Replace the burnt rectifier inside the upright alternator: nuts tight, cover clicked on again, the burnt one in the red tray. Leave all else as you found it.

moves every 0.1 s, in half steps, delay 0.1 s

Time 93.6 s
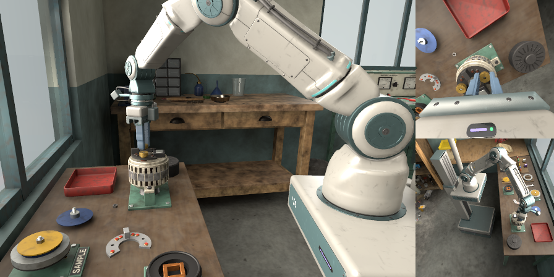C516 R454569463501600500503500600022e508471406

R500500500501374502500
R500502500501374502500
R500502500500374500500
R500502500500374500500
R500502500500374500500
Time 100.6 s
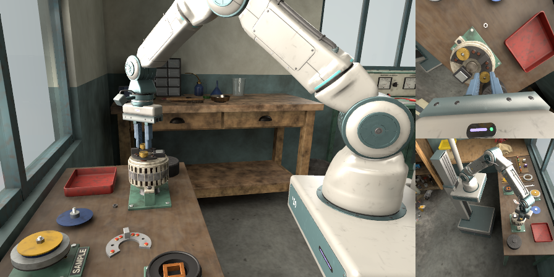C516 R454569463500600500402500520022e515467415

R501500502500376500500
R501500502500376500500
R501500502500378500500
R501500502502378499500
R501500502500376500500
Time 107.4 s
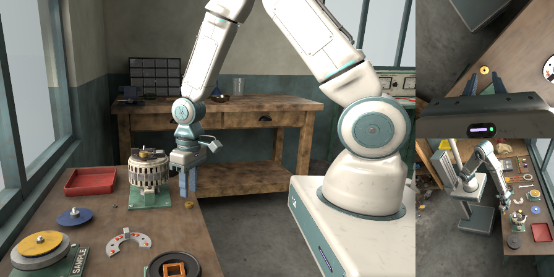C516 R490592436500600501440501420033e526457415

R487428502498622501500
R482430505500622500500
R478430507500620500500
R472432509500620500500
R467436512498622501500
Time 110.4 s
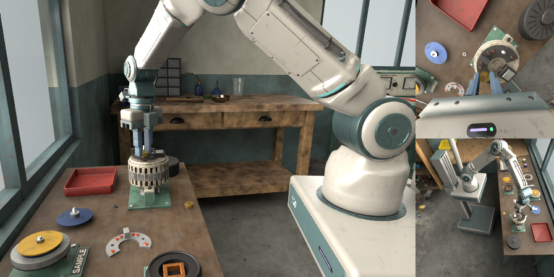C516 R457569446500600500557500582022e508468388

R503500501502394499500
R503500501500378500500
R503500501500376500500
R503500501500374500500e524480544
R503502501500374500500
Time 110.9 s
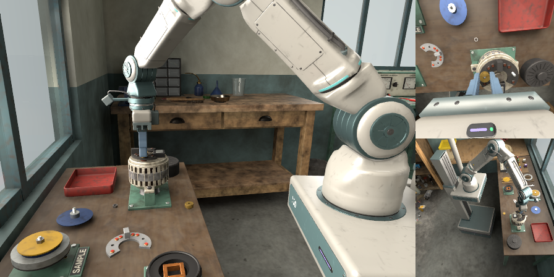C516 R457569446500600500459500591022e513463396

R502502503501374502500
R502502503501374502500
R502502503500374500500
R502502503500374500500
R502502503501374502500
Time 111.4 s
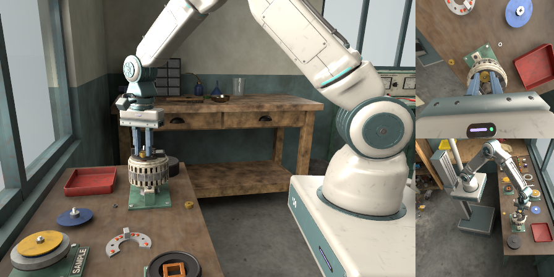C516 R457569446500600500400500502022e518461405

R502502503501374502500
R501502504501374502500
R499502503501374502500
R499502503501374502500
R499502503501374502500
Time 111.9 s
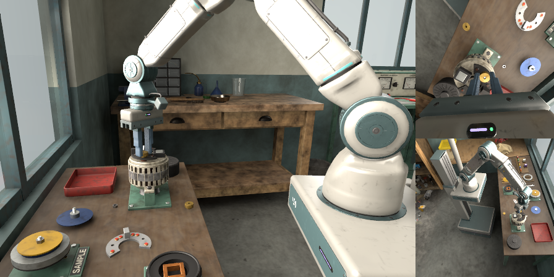C516 R458569446500600500445500416022e521460412

R499502503501374502500
R499502503501374502500
R499502503500374500500
R501502502500374500500
R501502502500374500500
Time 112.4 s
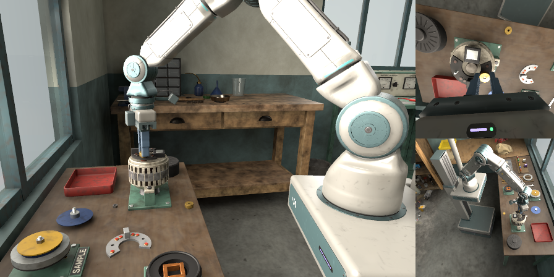C516 R457569446500600500552500414022e526460421

R501502502500376500500
R500502500500376500500
R500502500501374502500
R502502499501374502500
R502504499500374500500e519516543
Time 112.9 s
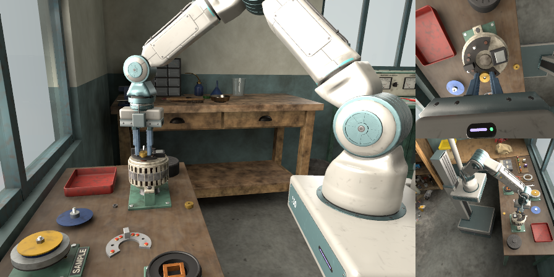C516 R457569446500600500598500520022e530463432

R503504501500374500500
R503504501500374500500
R503504501500374500500
R504504499500382500500e518528546
R504504499500424500500
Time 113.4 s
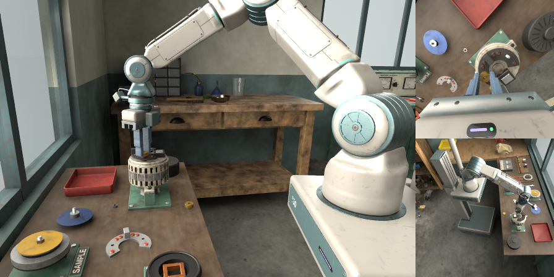C516 R457569446500600500535500594022e534467440

R504504499499470498500
hold
hold
R500500500500500500500
hold
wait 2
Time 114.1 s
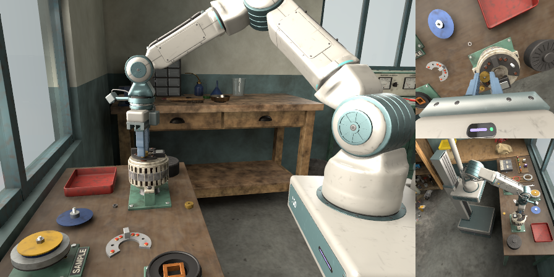C516 R457569446499600500512500599022e535469444

R503502501499524498511
R504504502499550498500
R503502501500584500500
R502500499500608500500
R499498498500622500500
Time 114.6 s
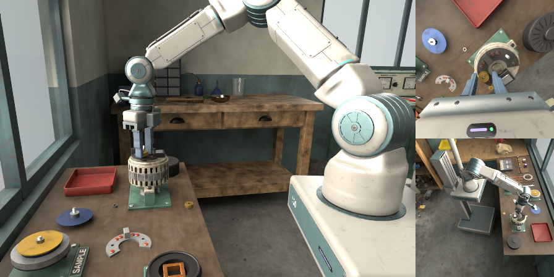C516 R457570446500600500553500585033e534468442

R500500500500626500500
R500500500500626500500
R500500500500626500500
R498498501500626500500
R500500500500626500500
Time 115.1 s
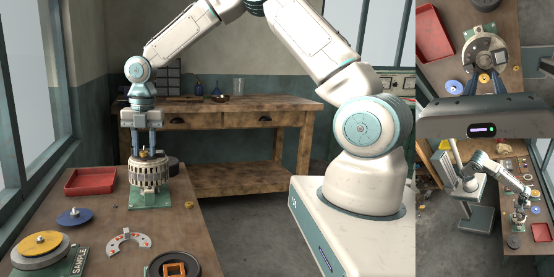C516 R457570446500600500599500490033e530463432

R500500500500624500500
R500500500499624498500
R500498500499626498500
R500498500500626500500
R499500498500626500500
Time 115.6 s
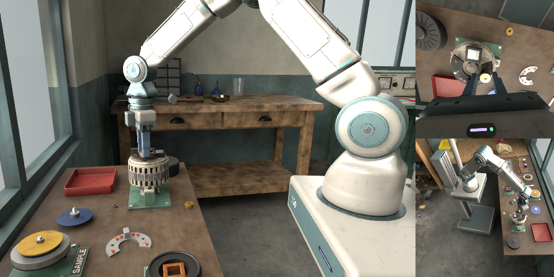C516 R457569446500600500534500406033e526461422

R500502500500624500500
R500500500500624500500
R500500500500626500500
R500500500500626500500
R500500500498626501500
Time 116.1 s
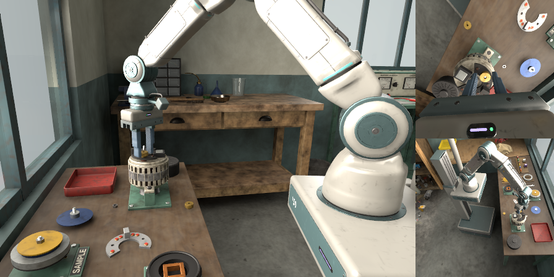C516 R457569446500600500430500429033e522460413

R500500500498624501500
R500500500499624498500e485504474
R500500500499626498500
R500500500499626498500
R502500499500626500500
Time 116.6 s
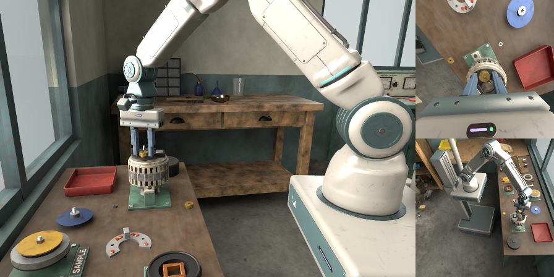C516 R457569446500600500409500542033e516461403

R499500498500624500500
R500500500500624500500
R500500500500626500500
R500500500499626498500
R500500500499626498500
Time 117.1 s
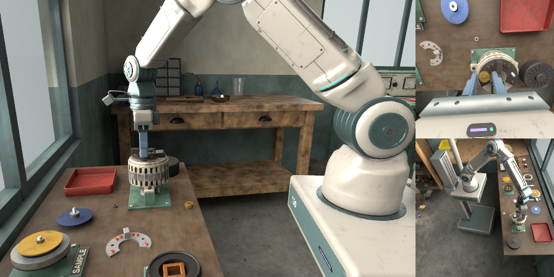C516 R457569446500600500488500599033e513463396

R500500500500626500500
R500502500500616500500
R500500500500574500500e484520472
R498500501500530500500
hold
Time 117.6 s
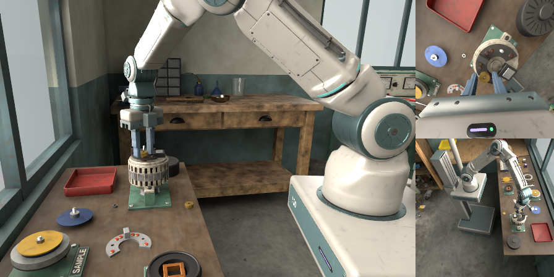C516 R457569446500600500570500571033e507469386

hold
R503500501500476500467
R502502499500450500500
R502500499500418500500
R503500501500392500500
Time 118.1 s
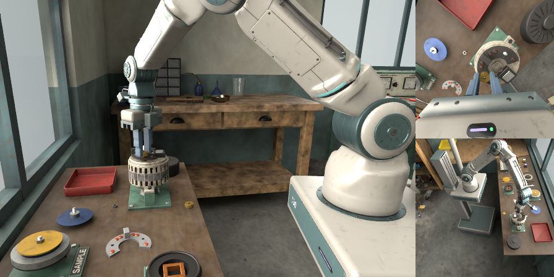C516 R457569446500600500544500590022e509467389

R503500501500376500500
R503500501500374500500
R503500501501374502500
R503500501501374502500
R501500502500374500500
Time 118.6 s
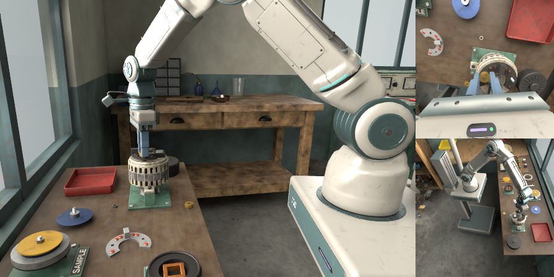C516 R457569446500600500439500579022e514463398

R501500502500374500500
R501500502500374500500
R501500502501374502500
R501500502501376502500
R501500502501376502500
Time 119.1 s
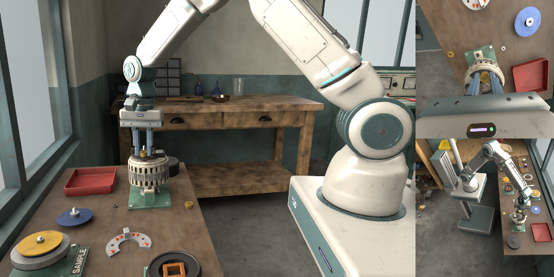C516 R457569446500600500402500479022e518461407

R501500502501374502500
R501500502501374502500
R501500502500374500500
R501502502500374500500
R501502502500374500500
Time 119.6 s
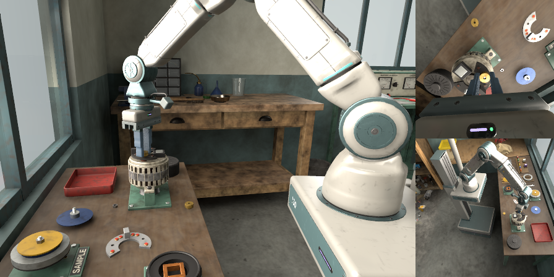C516 R457569446500600500476500403022e523460415

R501502502500374500500
R501502502500374500500
R501502502500376500500
R501502502500376500500
R501502502500374500500e520508544
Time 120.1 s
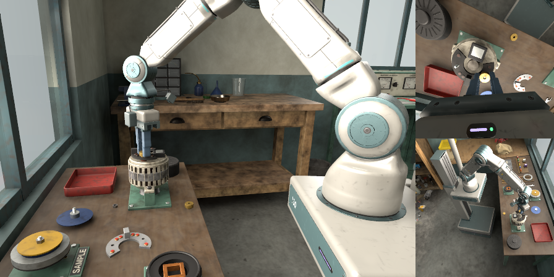C516 R457569446500600500569500428022e526461422

R503502501500374500500
R503502501500374500500
R503502501500374500500
R503502501500374500500
R503502501500374500500
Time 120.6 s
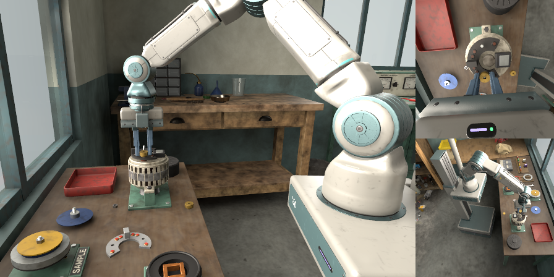C516 R457569446500600500595500532022e531463432

R503502501500374500500
R503504501500376500500
R504504499499384498500e517528544
R503504501499424498500
hold
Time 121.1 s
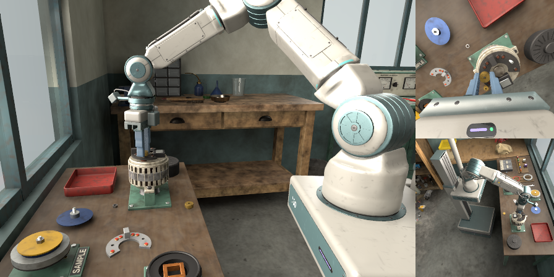C516 R457569446500600500515500599022e535469444

hold
R503504501500500500500
hold
hold
R500500500500500500500
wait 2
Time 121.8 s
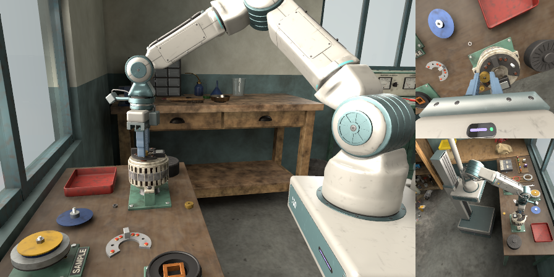C516 R457569446499600500511500599022e535469444

hold
R503502501499526498511
R503502501499552498500
R503502501499584498500
R502500499500610500500
R499500498500624500500
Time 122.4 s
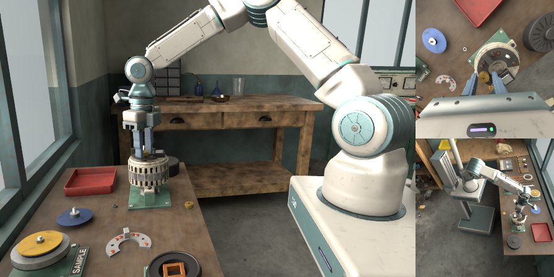C516 R457570446500600500553500585033e534468441

R500500500500626500500
R500500500500626500500
R500500500500624500500
R499500498500624500500
R500498500499626498500
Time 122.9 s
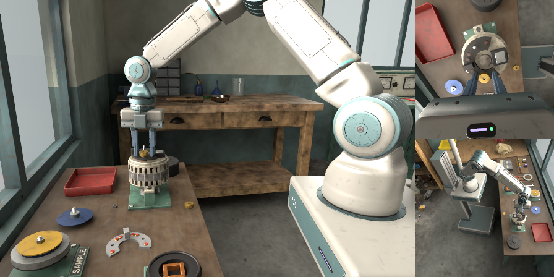C516 R457570446500600500599500490033e530463431

R500498500499626498500
R500500500500626500500
R500500500500624500500
R500500500499624498500
R500500500499626498500
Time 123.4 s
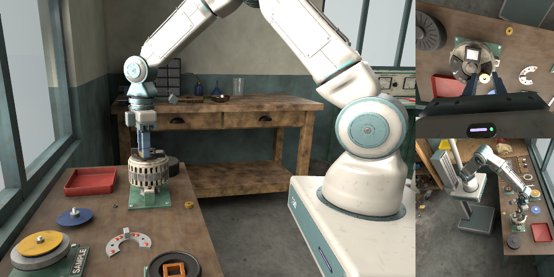C516 R458569446500600500523500403033e525460420

R500500500500626500500
R500500500500626500500
R500500500499626498500
R500500500499626498500
R500500500500624500500
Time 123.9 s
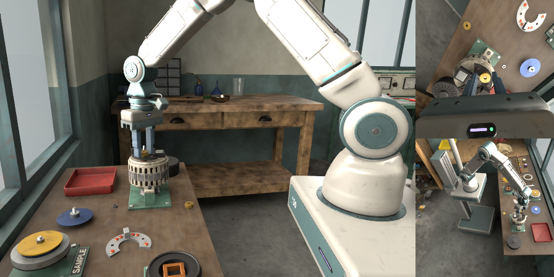C516 R457570446500600500430500429033e521460413

R500500500500624500500
R500500500499626498500
R500500500499626498500
R500500500500624500500e486506471
R500500500500624500500
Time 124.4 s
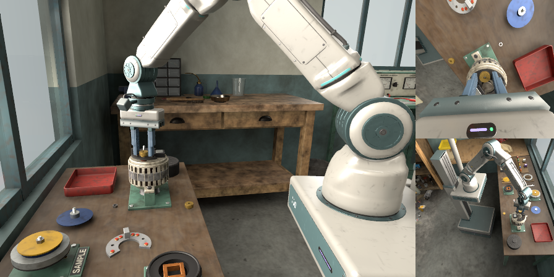C516 R457569446500600500405500532033e517461404

R500500500499626498500
R500500500499626498500
R500500500500626500500
R500500500500626500500
R502502499499624498500
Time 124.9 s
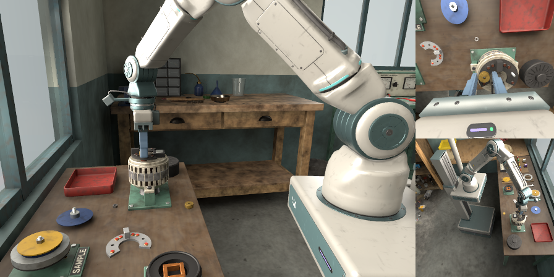C516 R457569446500600500488500599033e512464395

R500500500499624498500
R500500500501618497500
R500500500500576500500e483518471
R500500500500530500500
hold
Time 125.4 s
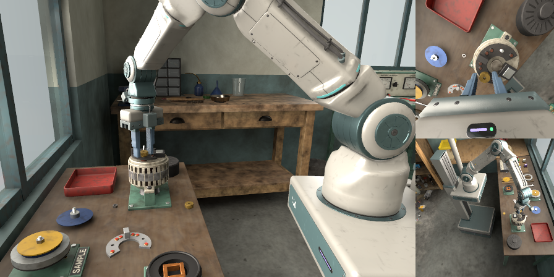C516 R458569446500600500570500571033e507469386

R500500500
R500502500500496500467
R500502500500478500500
R500500500500452500500
R500500500501418502500
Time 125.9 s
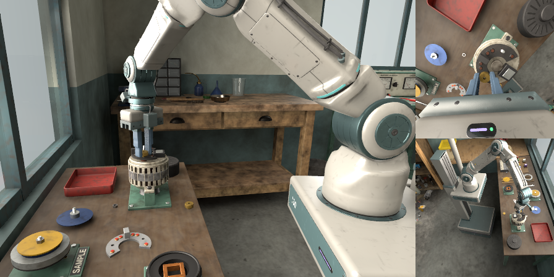C516 R457569446500600500558500581022e507469387

R500500500501392502500
R500500500501378502500
R500500500500374500500
R500500500501374502500
R501500502501374502500
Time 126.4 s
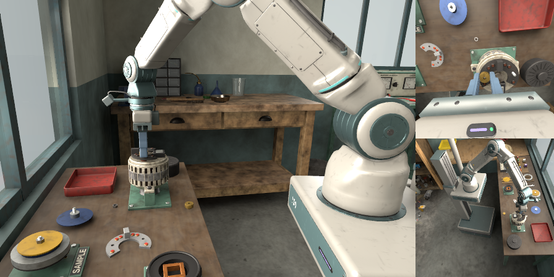C516 R457569446500600500469500595022e511465394

R501500502501374502500
R501500502501374502500
R501500502501374502500
R500500500501376502500
R500500500501376502500
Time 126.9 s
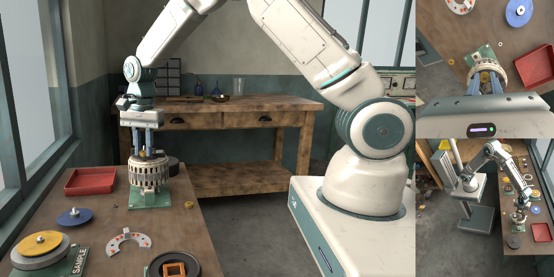C516 R457569446500600500401500513022e516461403

R500500500501374502500
R501500502501374502500
R501500502501374502500
R501500502500374500500
R501500502500374500500
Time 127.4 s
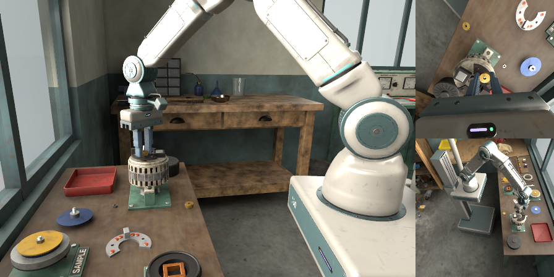C516 R457569446500600500455500411022e522460413

R501500502500376500500
R501500502500376500500
R501500502500374500500
R501500502500374500500
R500500500500374500500
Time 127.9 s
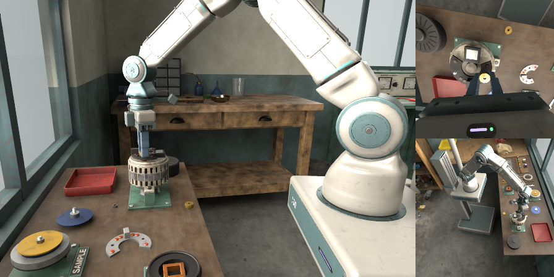C516 R457569446500600500551500414022e525460420

R502502499500374500500e520508542
R502502499500374500500
R503502501500376500500
R503502501500376500500
R503502501500374500500
